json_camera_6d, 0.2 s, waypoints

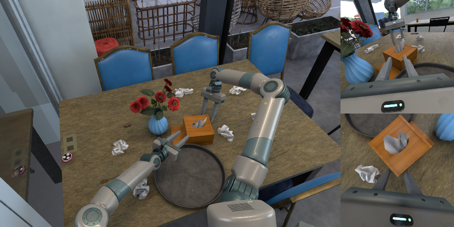R 211 25 1356, -17 89 42, -74 -40 55, 52. L 62 113 1195, 57 -36 74, 81 42 -42, 40. Camera 1055, -1 -70 -72
{"right": {"position": [0.211, 0.025, 1.356], "rotation": [-0.655, 0.221, -0.723, -0.737, -0.398, 0.546], "gripper": 0.052}, "left": {"position": [0.062, 0.113, 1.195], "rotation": [0.154, -0.833, -0.532, 0.807, 0.416, -0.418], "gripper": 0.040}}

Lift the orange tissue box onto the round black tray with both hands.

{"right": {"position": [0.211, 0.025, 1.356], "rotation": [-0.654, 0.220, -0.724, -0.738, -0.397, 0.546], "gripper": 0.052}, "left": {"position": [0.062, 0.113, 1.195], "rotation": [0.154, -0.833, -0.532, 0.808, 0.416, -0.418], "gripper": 0.040}}
